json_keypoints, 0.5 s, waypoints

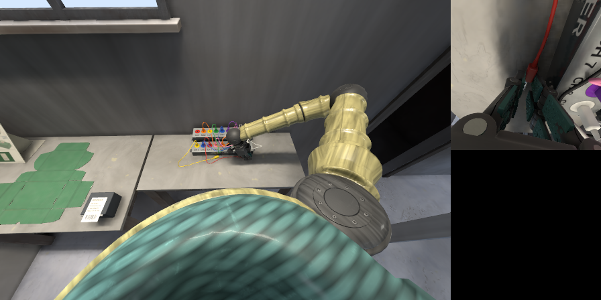R 492 -426 31, -17 -38 -91, 78 -62 11, 13. Base. Head -30 54. Camera 113 -38 836, 50 -29 -81, -51 -86 0
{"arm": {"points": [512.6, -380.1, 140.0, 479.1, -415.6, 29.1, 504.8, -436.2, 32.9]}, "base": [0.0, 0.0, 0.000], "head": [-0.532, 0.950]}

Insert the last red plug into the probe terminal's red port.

{"arm": {"points": [491.0, -370.6, 141.7, 456.6, -405.0, 31.5, 472.1, -417.6, 32.4]}, "base": [0.1, 0.0, 0.000], "head": [-0.529, 0.948]}
